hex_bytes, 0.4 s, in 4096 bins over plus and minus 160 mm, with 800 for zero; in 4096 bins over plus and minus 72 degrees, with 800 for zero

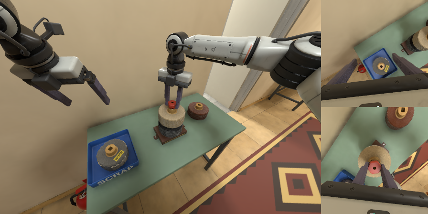R 58 332 403, 1 100 0, 86 -1 -51, 43. L -263 236 303, -3 93 36, 100 1 6, 127. Base. Head -7 41. Camera 554, 0 66 76, 100 0 0

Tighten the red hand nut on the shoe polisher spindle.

7FD7FD8037FD7FE921BDF800800800800800800024800800800800800
